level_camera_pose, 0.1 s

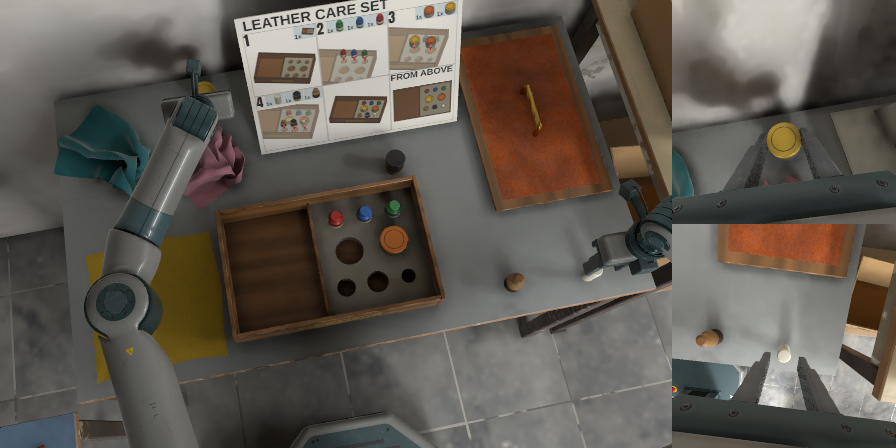R 510 1181 287, 0 100 0, 99 0 16, 46. L -266 1228 665, -11 77 62, 99 0 17, 54. Base. Camera 1264, 1 95 30, 100 -1 0
R628795322500600500599500516046 L434807416489577562599500517054 B500500500

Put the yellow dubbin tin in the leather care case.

L434805416489577562599500517047
